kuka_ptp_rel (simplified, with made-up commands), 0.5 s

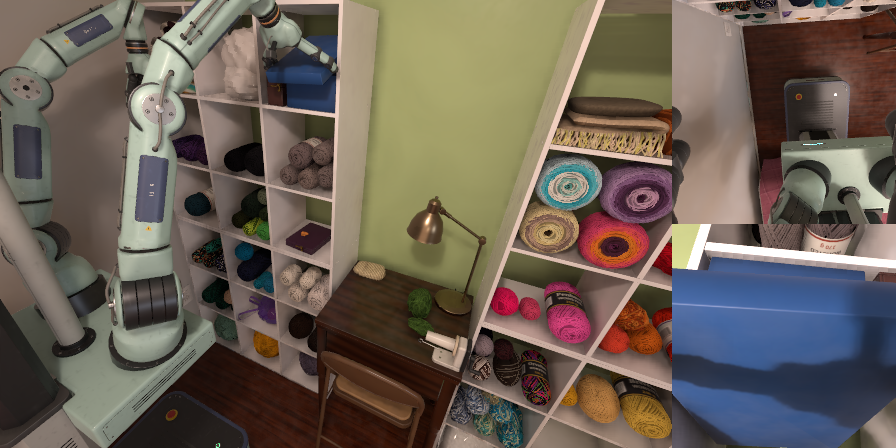R joints 123 -32 88 39 1 97 -134, 662 -265 864, 76 -3 -65, 1 100 -4, 152, tips 0 -106 167, 15 107 166, -15 104 169. L joints -36 17 -18 53 -83 157 34, 490 224 708, 0 0 -100, 0 -100 0, 152, tips 0 92 177, 15 -91 178, -15 -91 178. Torso joints 592. Camera -235 -813 922, 79 36 -49, 44 -90 4

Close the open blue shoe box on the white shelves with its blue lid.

R: PTP_REL {A1 1.70, A2 -0.46, A3 0.72, A4 -1.27, A5 0.59, A6 0.17, A7 0.01}
R: SET_middle({middle_x 0.0, middle_y -1.4, middle_z 1.1})
L: PTP_REL {A1 -0.01, A2 0.05, A3 -0.02, A4 -0.06, A5 -0.04, A6 0.06, A7 -0.06}
